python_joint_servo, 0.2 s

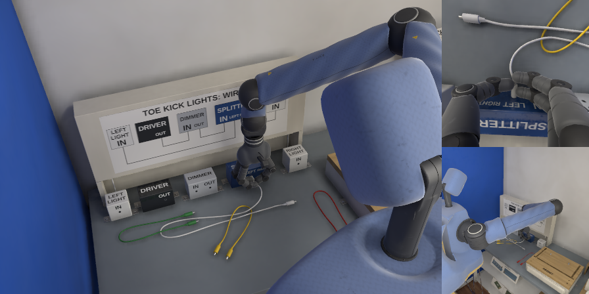R joints 106 31 -122 103 -64 8 76, 755 -161 32, -1 0 -100, 9 100 0, 0, tips 0 -14 160, 15 3 160, -15 11 160. Torso joints 631. Base. Camera -168 310 1030, 73 -28 -63, -40 -91 -6
arm.servo_j([1.843, 0.537, -2.126, 1.803, -1.119, 0.138, 1.319])
arm.gripper.move(0.000)
arm.move_thumb(0.000, -0.014, 0.160)
arm.move_index(0.015, 0.003, 0.160)
arm.move_middle(-0.015, 0.011, 0.160)
torso.move(0.631)
base.move(0.000, 0.000, 0.000)

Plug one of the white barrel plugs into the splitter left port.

arm.servo_j([1.839, 0.529, -2.126, 1.773, -1.119, 0.147, 1.300])
arm.move_thumb(0.000, 0.004, 0.148)
arm.move_index(0.015, -0.010, 0.151)
arm.move_middle(-0.015, -0.004, 0.152)
